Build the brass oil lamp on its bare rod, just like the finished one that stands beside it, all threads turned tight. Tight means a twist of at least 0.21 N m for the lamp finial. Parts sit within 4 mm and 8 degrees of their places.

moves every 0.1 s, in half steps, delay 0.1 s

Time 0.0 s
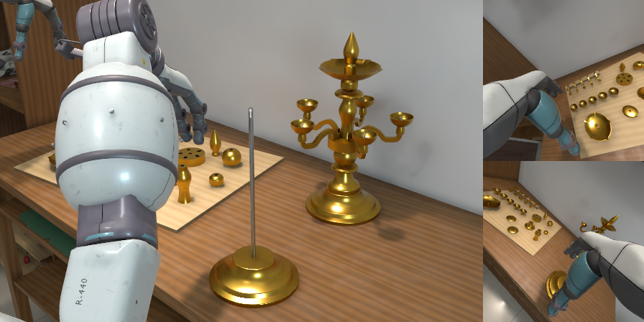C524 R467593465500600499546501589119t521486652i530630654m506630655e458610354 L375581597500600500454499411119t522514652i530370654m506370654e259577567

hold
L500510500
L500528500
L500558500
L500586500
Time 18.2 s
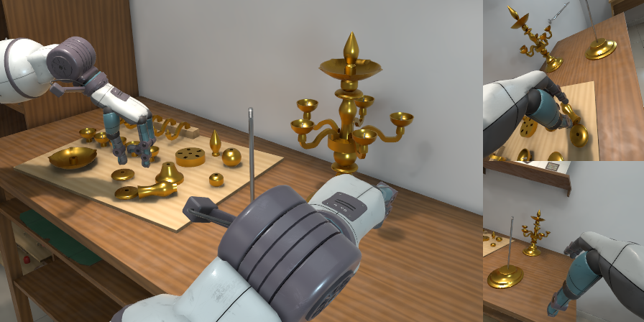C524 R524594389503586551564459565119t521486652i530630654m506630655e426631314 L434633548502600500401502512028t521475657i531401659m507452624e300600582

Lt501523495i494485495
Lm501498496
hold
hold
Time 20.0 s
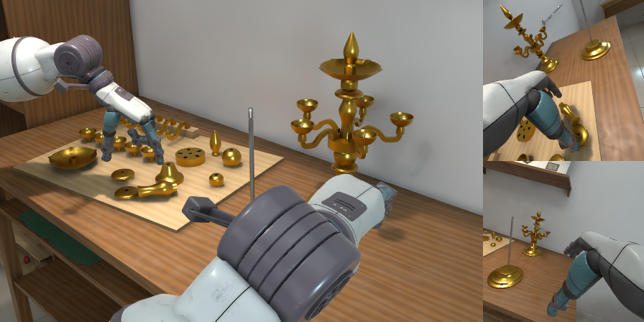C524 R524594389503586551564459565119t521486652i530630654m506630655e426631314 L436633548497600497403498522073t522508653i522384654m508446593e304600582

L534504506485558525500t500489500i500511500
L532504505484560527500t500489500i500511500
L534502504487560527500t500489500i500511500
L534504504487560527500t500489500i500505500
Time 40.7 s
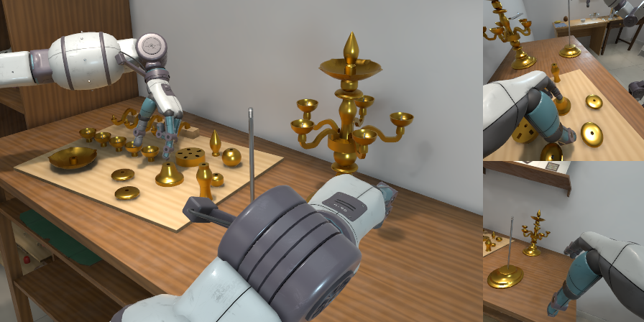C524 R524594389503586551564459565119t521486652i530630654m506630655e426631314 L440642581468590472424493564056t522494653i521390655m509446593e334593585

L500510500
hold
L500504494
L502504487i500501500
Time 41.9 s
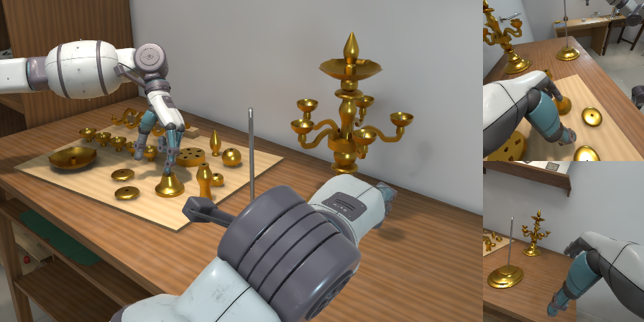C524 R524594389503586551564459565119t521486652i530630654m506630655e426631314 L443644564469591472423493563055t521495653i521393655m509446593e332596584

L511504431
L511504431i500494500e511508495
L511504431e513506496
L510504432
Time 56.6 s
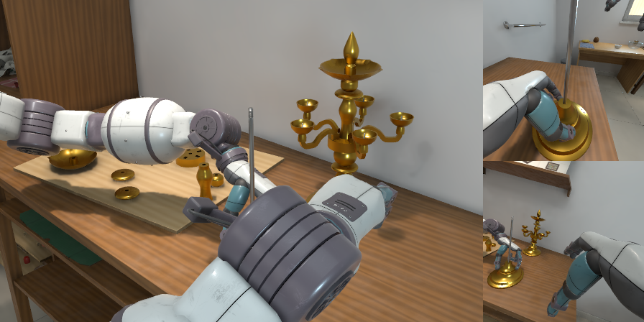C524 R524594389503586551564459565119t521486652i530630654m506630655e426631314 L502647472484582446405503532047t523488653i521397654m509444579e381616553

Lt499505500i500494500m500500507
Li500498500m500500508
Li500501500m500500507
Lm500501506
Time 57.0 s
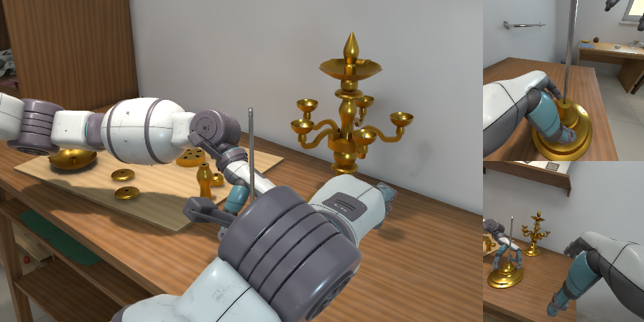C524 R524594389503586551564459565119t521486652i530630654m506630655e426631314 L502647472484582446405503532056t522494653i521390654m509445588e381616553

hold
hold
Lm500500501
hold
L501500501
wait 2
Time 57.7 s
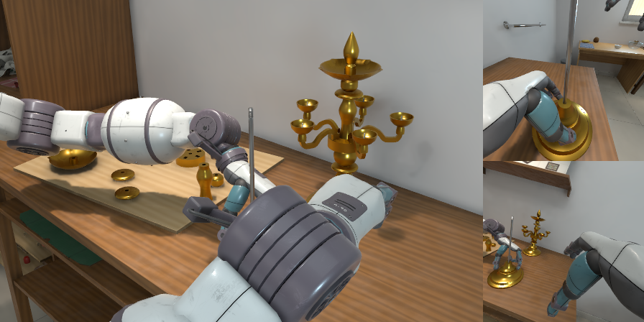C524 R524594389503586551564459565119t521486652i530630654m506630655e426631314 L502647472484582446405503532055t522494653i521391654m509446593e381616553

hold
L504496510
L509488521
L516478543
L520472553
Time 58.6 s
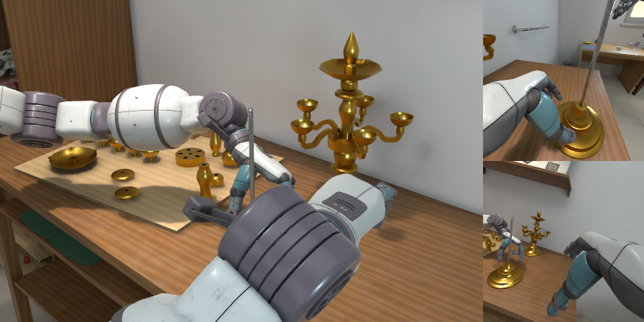C524 R524594389503586551564459565119t521486652i530630654m506630655e426631314 L506641483484582445405503532055t522494653i521391654m509446593e382612555

hold
hold
hold
Lt500502500i501497501m500500505
Lt500508501i505492501m499494527
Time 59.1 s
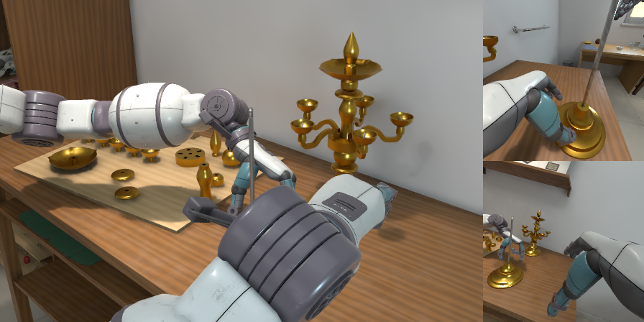C524 R524594389503586551564459565119t521486652i530630654m506630655e426631314 L506641484484582446405503532055t522494653i521391654m509446593e383612555

Lt500515500i507484500m498465553
Lt500515499i508485499m497435554
Lt500512498i508492499m498435533
Li506495499m504462509
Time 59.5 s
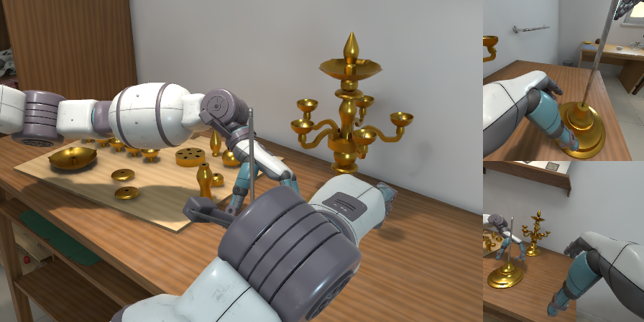C524 R524594389503586551564459565119t521486652i530630654m506630655e426631314 L506641484484582446405503532102t522509653i529373654m505401652e383612555

Li503497499m504480500
hold
L500500503t500499501i500504501m501502500
L500498511503502500500t500495501i500508501m500511499
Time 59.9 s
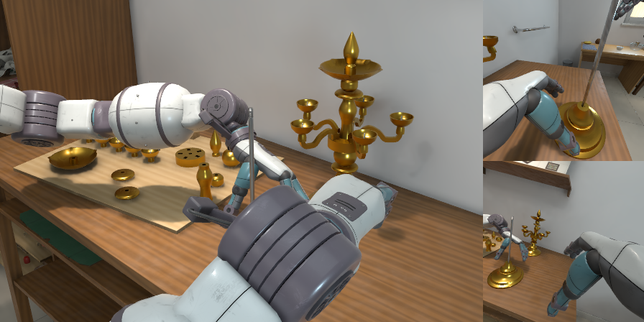C524 R524594389503586551564459565119t521486652i530630654m506630655e426631314 L506641484484582446405503532119t521514652i534370654m509371655e383612555

L498498524507502499500t500492502i500511501m500511500
L498496544513502499500t500489501i500510500m500509500
L490498562518504499500t500489500i500510499m500509500
L469494577526504498500i500510500m500510500e472462546
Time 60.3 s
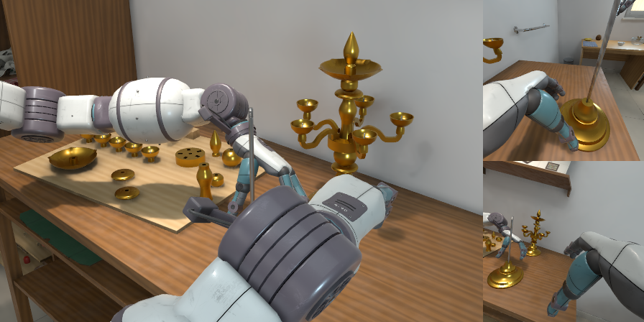C524 R524594389503586551564459565119t521486652i530630654m506630655e426631314 L506641490484586451406502534101t521505653i533384655m509384655e382610556

L443494582530506496500i500510500m500511500e451460561
L418490585534506495500t500498498i500506500m500505500
L402490580535508497500t500495500i500505500m500505500
L395488576537508495500t500491500i500505500m500504500
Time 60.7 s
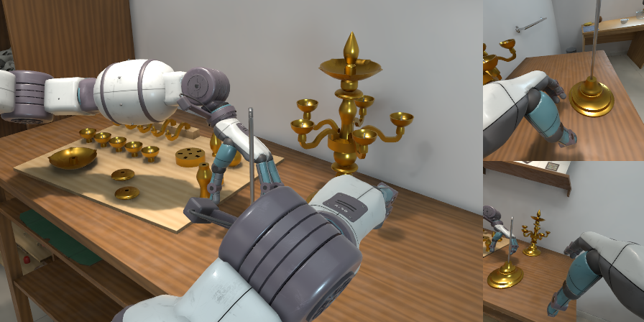C524 R524594389503586551564459565119t521486652i530630654m506630655e426631314 L493640507485595471407497537082t522497653i533394655m509395655e373603567

L392488573537508495500t500489500
L390492573535508497500t500496500i500502500e403458557
L388490571534508498500t500489500i500507500m500507499e401454553
L387490570534508498500t500498500i500501500m500501500e397456546
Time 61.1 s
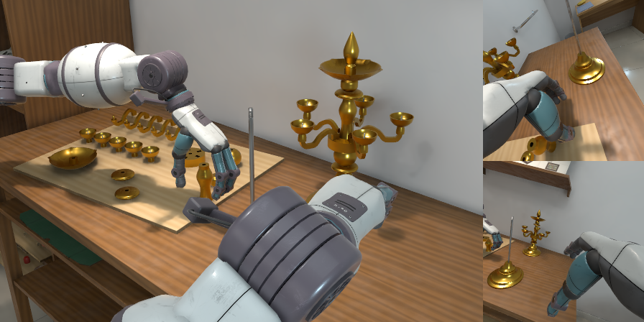C524 R524594389503586551564459565119t521486652i530630654m506630655e426631314 L472638523488599496409491540069t522488653i533398655m509399655e354596579

L387492567535508497500t500495500i500502500m500501500e394460540
L385494568535508497500t500502500i500497500m500496500e390458533
L385494568535508497500m500498500e388456527
L385492568535508497500
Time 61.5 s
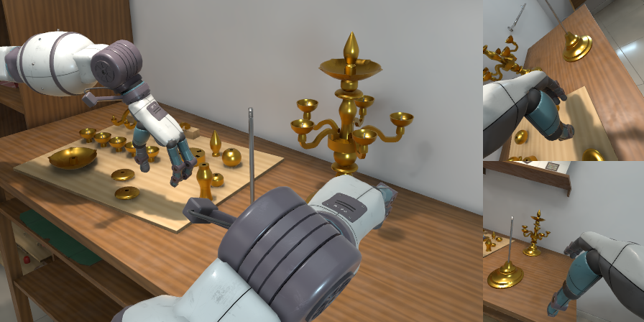C524 R524594389503586551564459565119t521486652i530630654m506630655e426631314 L449636538492597521411484542064t522484653i533400655m509400654e332587588

L387494567534508498500
L395496564531506498500
L405502557528506498500
L430522542523504498500
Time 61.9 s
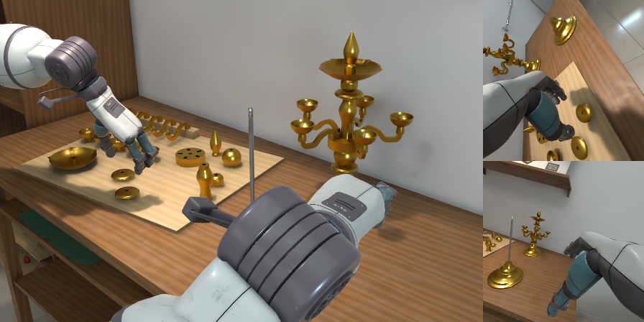C524 R524594389503586551564459565119t521486652i530630654m506630655e426631314 L427635552496590543412477541066t521485653i533399655m509399654e308578591

L454542527516502499500
L480550514
L494542506
L500524500
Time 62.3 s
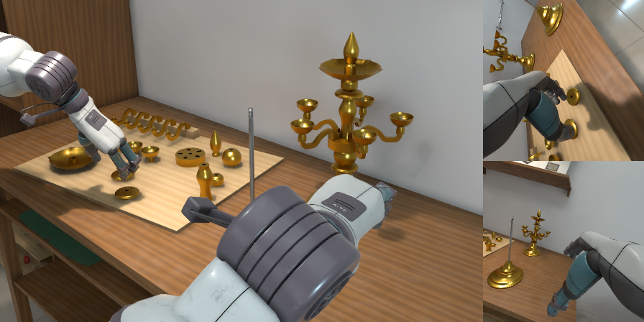C524 R524594389503586551564459565119t521486652i530630654m506630655e426631314 L419642557498586551412474541066t521485653i533399655m509399654e296575590

hold
hold
hold
hold
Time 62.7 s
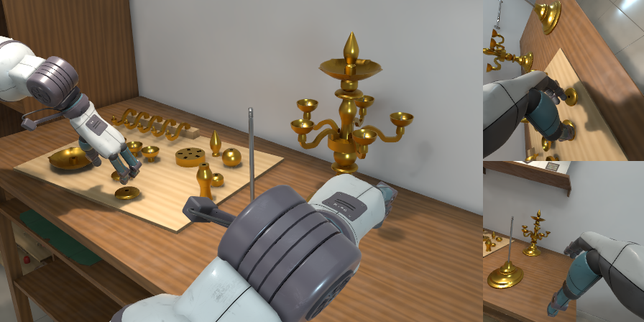C524 R524594389503586551564459565119t521486652i530630654m506630655e426631314 L419644557498586551412474541066t521485653i533399655m509399654e296576589

L501510501
L501520501
L501524501
L500518500
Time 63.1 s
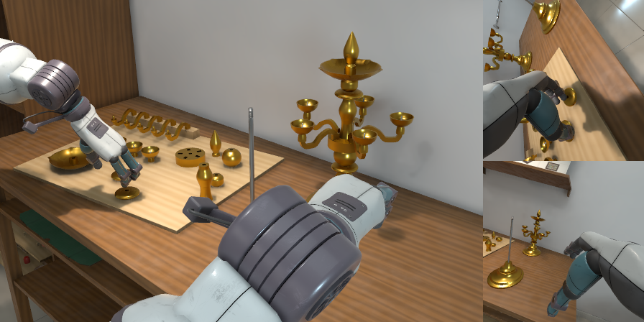C524 R524594389503586551564459565119t521486652i530630654m506630655e426631314 L419647557498586551412474541066t521485653i533399655m509399654e297577589

L500510500
L502504496499500499500e504494502
L512500486499498499500
L522500474500496500500
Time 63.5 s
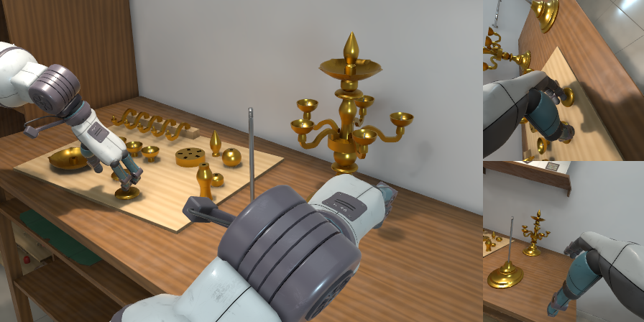C524 R524594389503586551564459565119t521486652i530630654m506630655e426631314 L419648557498586551412474540066t521485653i533399655m509399654e297578589

L535502458500494500500
L542502451500490500500i501498500
L545502446500490500500
L546502444500490500500i501496500
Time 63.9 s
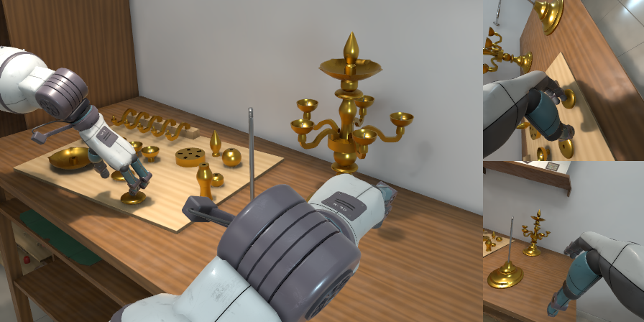C524 R524594389503586551564459565119t521486652i530630654m506630655e427631314 L426649549495586550410474536065t521485653i533401654m509399654e306583589

L545502443500490500500
L546502444500490500500i501495500
L546502444501490501500e585536482
L546502444501490501500e585532479
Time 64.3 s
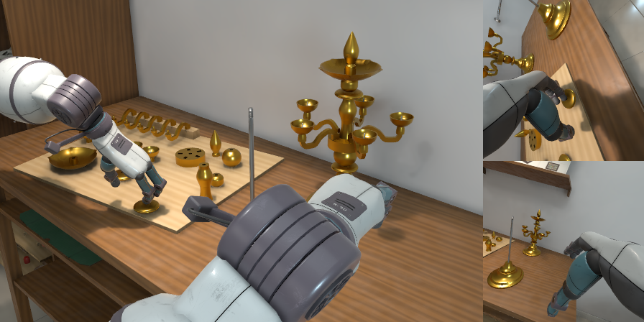C524 R524594389503586551564459565119t521486652i530630654m506630655e427631314 L435648538492586550408475529065t521485653i533400654m509399654e322592587

L545504443500490500500i501496500e583532476
L545504443500490500500i501495500
L545504446500490500500
L545504446499490501500
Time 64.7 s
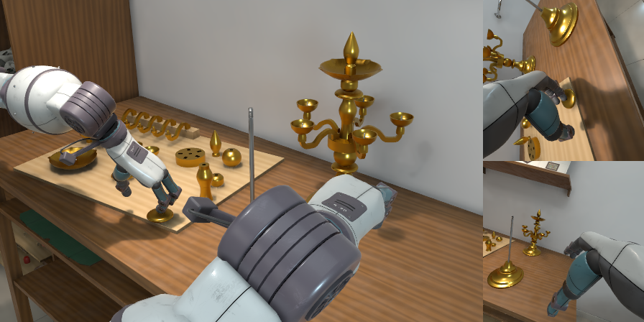C524 R524594389503586551564459565119t521486652i530630654m506630655e426631314 L444649527488586549406474523065t521485653i533400654m509399654e338599582

L539504451499492501500
L532504461501494501500i502494501
L517504478501496501500
L506502492
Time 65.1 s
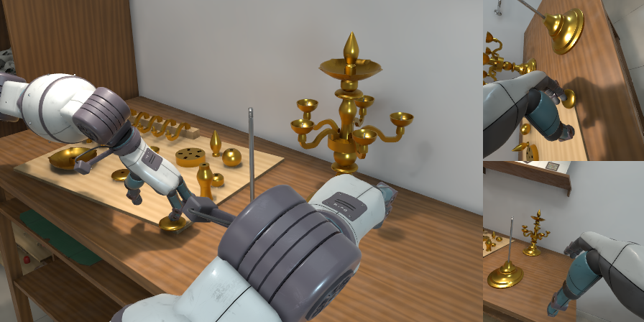C524 R524594389503586551564459565119t521486652i530630654m506630655e427631314 L451648518485586549405474517066t521485653i533400654m509399654e351604576

L500494500i502494500
L501486501497500500500
L508488500486494494500i501497500e489494505
L517496500475488488500i499503500
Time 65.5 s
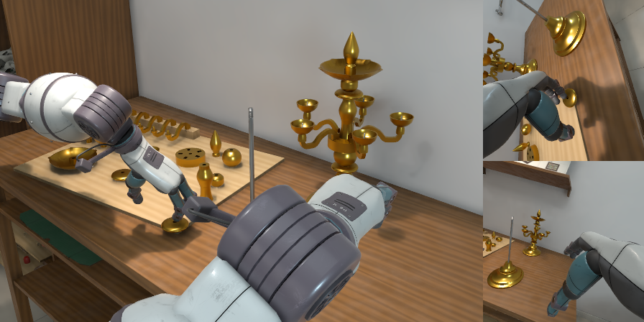C524 R524594389503586551564459565119t521486652i530630654m506630655e426631314 L452647518485587547405475517069t521485653i535394655m509399654e353604576

L524506499462482481500i498505500
L527512499454478478500
L527512499450476476500
L527514499452478476500
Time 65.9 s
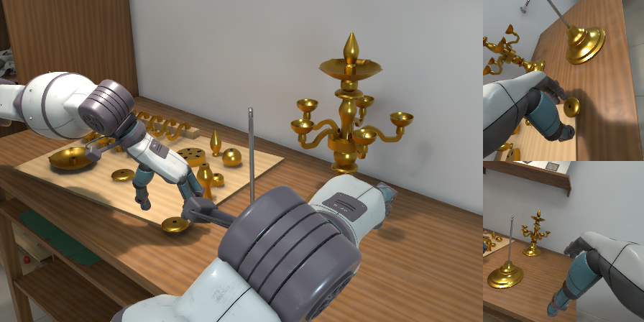C524 R524594389503586551564459565119t521486652i530630654m506630655e426631314 L457648516493598521401491508067t521486653i534398655m509399654e346607576

L518522499466484482500
L510528499482492490500
L504520499493496496500
hold
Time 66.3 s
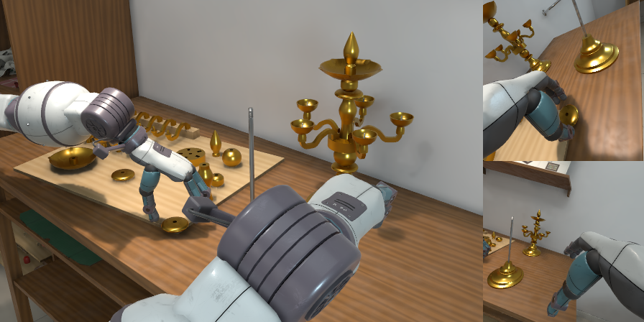C524 R524594389503586551564459565119t521486652i530630654m506630655e426631314 L461652515502600500400502500066t521486653i533398655m509399654e336613575

L500502500499500499500
hold
hold
hold
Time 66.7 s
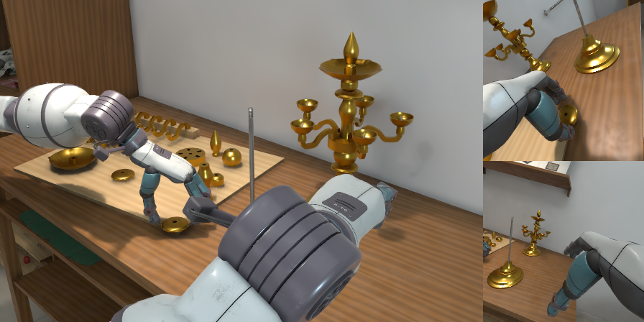C524 R524594389503586551564459565119t521486652i530630654m506630655e426631314 L461653515502600499400502499066t521486653i533398655m509399654e335613575

L499504499500506500500t500497500i500503500m500502500
L496508498501512499500i500502500e496488510
L494514500501516499500t500499500i500501500m500501500e493488510
L496516498500514500500t500499500i500501500m500501500e493492507
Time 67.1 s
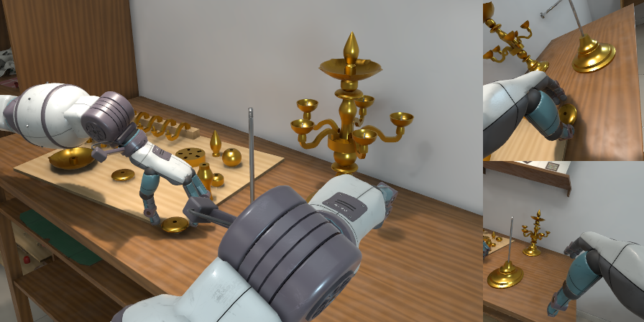C524 R524594389503586551564459565119t521486652i530630654m506630655e426631314 L460654515503600500400503505063t522483653i533400655m509401654e335612575

L499516499500510500500t500495500i500503500m500502500
L499514499t500499500i500501500m500501500
hold
hold
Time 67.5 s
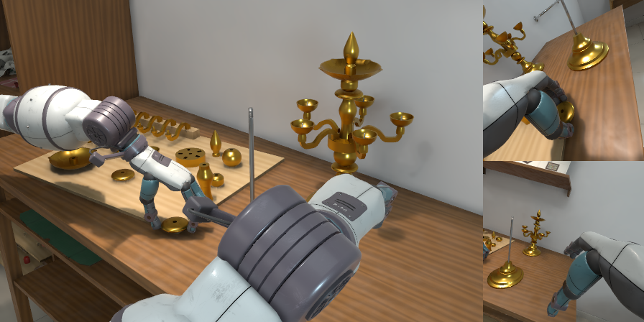C524 R524594389503586551564459565119t521486652i530630654m506630655e427631314 L460657515503600500401503511059t522481653i533402655m509402654e334612576

hold
Lt500497500i500504500m500503500
Lt500496500i500505500m500505500
Lt500496500i500505500
Lt500496500i500505500m500501500
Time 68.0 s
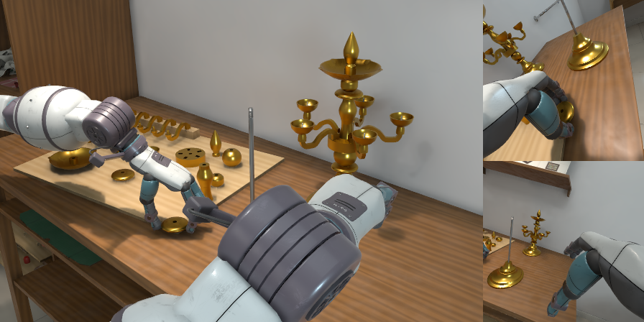C524 R524594389503586551564459565119t521486652i530630654m506630655e427631314 L460657515503600500401503510054t522480653i533405655m509405655e333612576

Lt500498500i500501500
Lt500496499i500501499m500501499
hold
Lt500495500i500503500m500503500
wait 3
L500496500t500495499
L500488500
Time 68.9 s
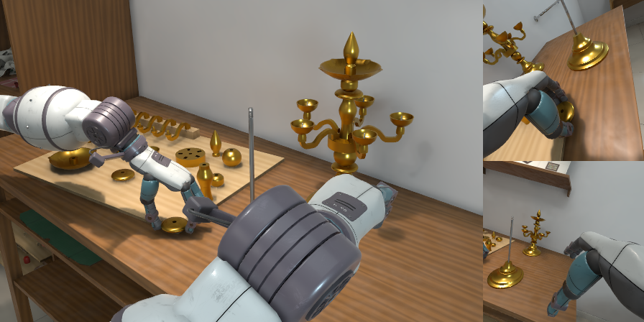C524 R524594389503586551564459565119t521486652i530630654m506630655e427631314 L460657515503600500401503510053t522479654i534406655m509406655e333612576

L501476501
L503472511
L504478527t500495499i500504499m500503499
L506488541t500497500i500503499
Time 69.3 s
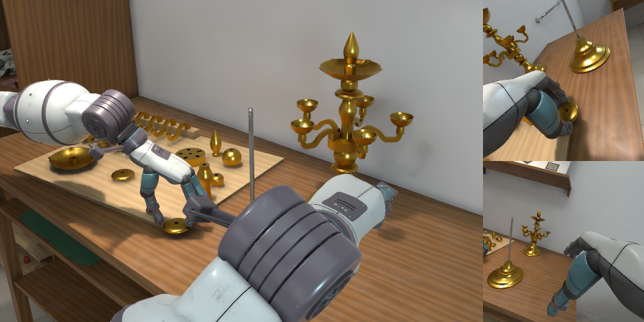C524 R524594389503586551564459565119t521486652i530630654m506630655e427631314 L460653516503600500401503510047t522475653i534408655m509407654e334610577

L509492547
L509494544t500503501i500499501m500499501
L508498540t500499500i500501500m500501500
L505498528t500501500i500499500m500500501
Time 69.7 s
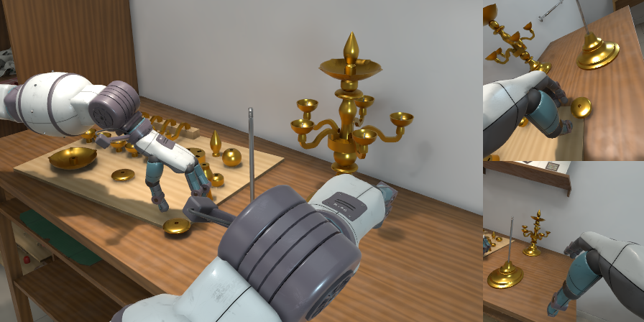C524 R524594389503586551564459565119t521486652i530630654m506630655e427631314 L461651525503600500401503510044t522474653i534410655m509409654e332607579

Lm500501500
Li500499500
hold
L497496500t500504500i500496500m500496500
L492490500t500508500i500493500m500493500
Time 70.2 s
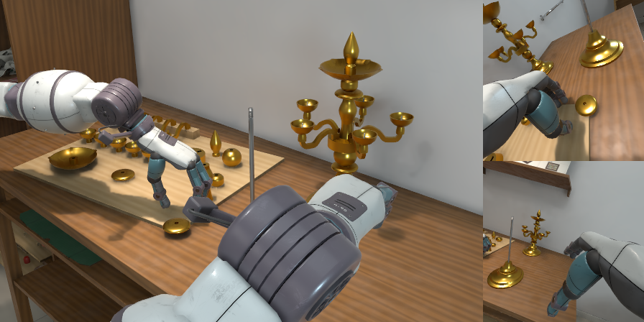C524 R524594389503586551564459565119t521486652i530630654m506630655e427631314 L462651527503600500401503510044t522474653i534410654m509410654e331606580

L475482499500496500500t500510500i500490500m500490500
L446476499500494500500
L420472494500490500500
L404470489500488500500
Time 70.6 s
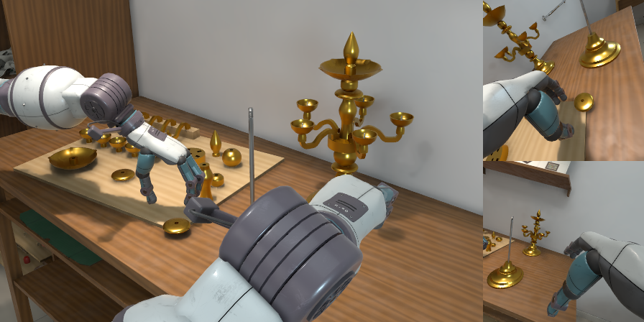C524 R524594389503586551564459565119t521486652i530630654m506630655e426631314 L455647527503600500400503508064t521484653i534400654m509400654e327604581

L413476478499488501500
L443488466499490501500
L488500459500492503500e516514493
L536506460500492503500e561532483
